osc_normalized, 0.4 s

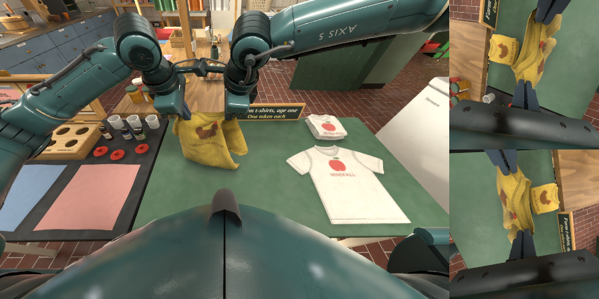R 459 -12 286, 35 14 -93, 94 0 35, 2. L 463 110 283, 35 -13 -93, -94 -1 -35, 3. Base. Head 0 50. Camera 106 0 551, 64 0 -77, 0 -100 0

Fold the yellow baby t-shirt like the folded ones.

[0.350, 0.004, 0.256, -0.001, -0.196, 0.000, 1.00, 0.351, 0.002, 0.249, 0.001, -0.188, -0.002, 1.00, 0.000, 0.000, 0.000, 0.000, 0.000]
